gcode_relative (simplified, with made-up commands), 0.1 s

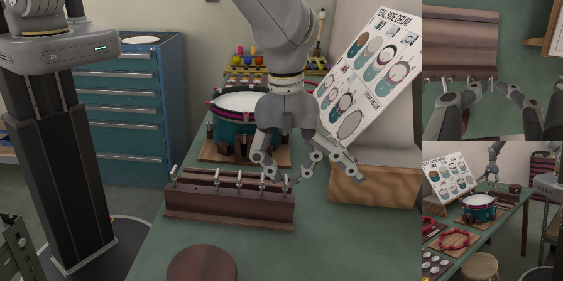R 721 138 118, 9 5 -99, 85 51 10, 16, tips 0 -21 176, 30 124 158, 0 18 178, -30 124 157. Base. Camera 954 -342 468, -59 65 -47, 75 66 -2

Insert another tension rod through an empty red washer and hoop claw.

G91 G1 X0.2 Y-0.1 Z-2.4 A0.0 B0.0 C0.2 S15.9
